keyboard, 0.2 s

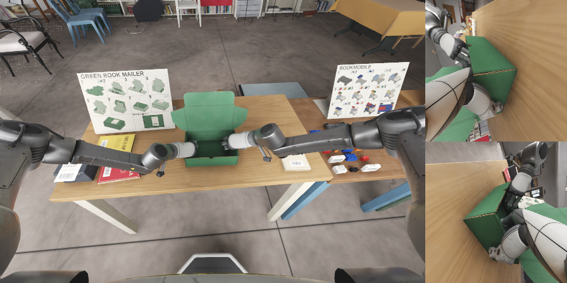R 100 646 505, -3 83 55, -100 -1 -5, 21, tips 16 34 133, 25 72 135, 6 70 134, -11 67 131. L -123 656 502, -13 64 75, -99 -9 -10, 3, tips 17 -40 133, 20 -59 134, 5 -59 133, -12 -59 130. Base. Head 0 50. Camera 679, 0 77 64, 100 0 0

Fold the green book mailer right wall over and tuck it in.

R> d3 r1 w2 i2 x16 thumb 1 3 -1 index 0 -1 0 middle 0 -2 0 ring 0 -2 0 L> f3 x3 middle 0 -1 0
